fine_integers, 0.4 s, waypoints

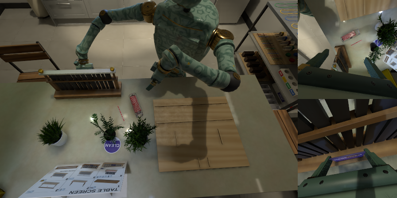R 576 -467 84, 54 41 -74, 59 -81 -3, 99. L 485 41 376, 7 -36 -93, 98 18 1, 110. Base. Camera 893 262 1013, -41 -24 -88, -54 84 2
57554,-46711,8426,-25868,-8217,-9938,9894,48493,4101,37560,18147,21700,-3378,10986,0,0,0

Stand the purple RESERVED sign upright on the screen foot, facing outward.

57385,-46587,7215,-25903,-8261,-9987,8895,48481,4064,37508,18096,21679,-3460,10986,-20,36,-2
